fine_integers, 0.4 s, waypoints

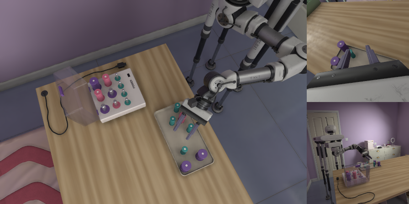R 779 229 122, 80 15 -58, 18 -98 -1, 46. Base. Camera 1021 330 959, -27 -29 -92, -73 68 0
77887,22886,12183,-27023,-2407,-13968,4611,0,0,0

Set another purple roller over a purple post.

76709,33596,9765,-26408,-4003,-13640,4611,-3,1,2
